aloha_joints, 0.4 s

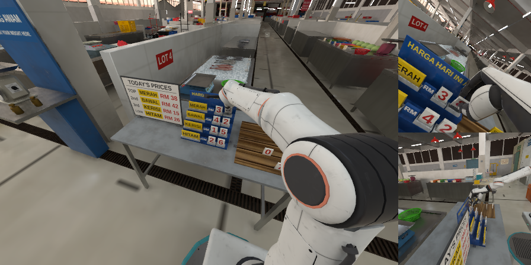R joints -26 12 94 -60 32 55, 742 257 213, 36 1 -93, 93 1 36, 3, tips 21 53 176, 33 78 178, 8 78 177, -14 60 80, -31 60 72. Torso joints 351. Base. Head 20 42. Camera 20 186 637, 70 26 -67, 34 -94 0
[-0.462, 0.217, 1.645, -1.053, 0.560, 0.957, 0.02, 0.021, 0.053, 0.176, 0.033, 0.078, 0.178, 0.008, 0.078, 0.177, -0.014, 0.060, 0.080, -0.031, 0.060, 0.072, 0.351, 0.000, 0.000, 0.000, 0.350, 0.727]

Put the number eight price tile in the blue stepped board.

[-0.458, 0.210, 1.659, -1.055, 0.544, 0.970, 0.00, 0.022, 0.064, 0.173, 0.032, 0.072, 0.176, 0.009, 0.073, 0.175, -0.014, 0.061, 0.080, -0.031, 0.060, 0.072, 0.351, 0.000, 0.000, 0.000, 0.347, 0.727]
